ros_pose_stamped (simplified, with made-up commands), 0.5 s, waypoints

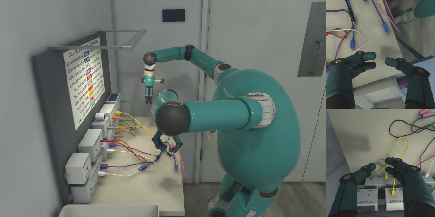R 444 -311 195, 5 1 -100, -1 100 1, 21, tips 0 -19 145, 12 19 147, -12 19 147. L 343 108 123, 2 4 -100, -87 49 0, 17, tips 0 18 129, 12 -17 130, -12 -17 130. Base. Camera 339 1010 682, 2 -93 -38, -100 -2 -1
right_pose: {position: {x: 0.4436, y: -0.3109, z: 0.1948}, orientation: {x: -0.007, y: 1.000, z: 0.003, w: 0.024}}
right_gripper: {position: 0.0208}
right_thumb: {thumb_x: 0.0000, thumb_y: -0.0193, thumb_z: 0.1450}
right_index: {index_x: 0.0115, index_y: 0.0187, index_z: 0.1469}
right_middle: {middle_x: -0.0115, middle_y: 0.0186, middle_z: 0.1468}
left_pose: {position: {x: 0.3425, y: 0.1083, z: 0.1229}, orientation: {x: -0.506, y: 0.862, z: 0.010, w: 0.021}}
left_gripper: {position: 0.0174}
left_thumb: {thumb_x: 0.0000, thumb_y: 0.0179, thumb_z: 0.1293}
left_index: {index_x: 0.0115, index_y: -0.0165, index_z: 0.1303}
left_middle: {middle_x: -0.0115, middle_y: -0.0166, middle_z: 0.1302}
base: {forward: 0.0000, left: 0.0000, turn_left: 0.000}

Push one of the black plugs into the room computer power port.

right_pose: {position: {x: 0.4018, y: -0.3256, z: 0.1928}, orientation: {x: -0.006, y: 1.000, z: 0.000, w: 0.019}}
right_gripper: {position: 0.0205}
right_thumb: {thumb_x: 0.0000, thumb_y: -0.0192, thumb_z: 0.1450}
right_index: {index_x: 0.0115, index_y: 0.0188, index_z: 0.1468}
right_middle: {middle_x: -0.0115, middle_y: 0.0182, middle_z: 0.1467}
left_pose: {position: {x: 0.3342, y: -0.0018, z: 0.0829}, orientation: {x: -0.740, y: 0.673, z: 0.017, w: 0.016}}
left_gripper: {position: 0.0169}
left_thumb: {thumb_x: 0.0000, thumb_y: 0.0172, thumb_z: 0.1286}
left_index: {index_x: 0.0115, index_y: -0.0170, index_z: 0.1308}
left_middle: {middle_x: -0.0115, middle_y: -0.0162, middle_z: 0.1306}
base: {forward: 0.0002, left: -0.0002, turn_left: 0.000}
